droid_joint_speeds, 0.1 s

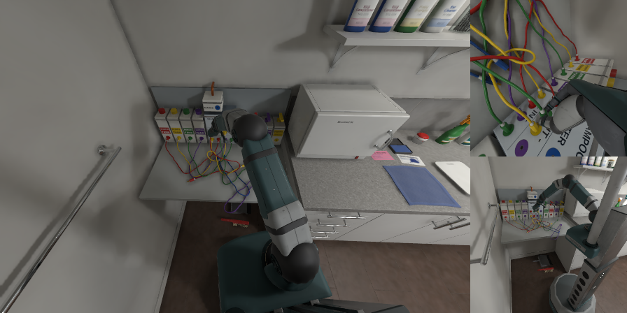R joints -12 52 75 12 -78, 779 128 994, 54 -48 -69, 33 87 -35, 2, tips 14 35 124, 16 59 126, 7 45 63. Torso joints 712. Base. Head -10 49. Camera 16 160 1661, 64 -11 -76, -17 -99 0

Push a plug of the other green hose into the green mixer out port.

[-0.02, 0.29, -0.34, 0.07, -0.03, 1.00, 0.000, 0.000, 0.000, 0.000, 0.000, 0.000, 0.000, 0.000, 0.000, 0.001, 0.000, 0.000, 0.00, 0.00, 0.00]
